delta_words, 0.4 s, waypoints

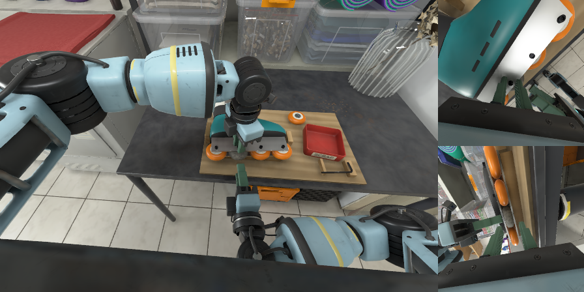R 59 430 216, -4 14 99, -1 99 -14, 34. L 59 404 292, 0 100 0, 38 0 -92, 18. Base. Camera 1207, 0 81 58, 100 0 0

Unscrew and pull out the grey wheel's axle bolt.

R right 0 L right 0 cw 1 close 18 B500500500
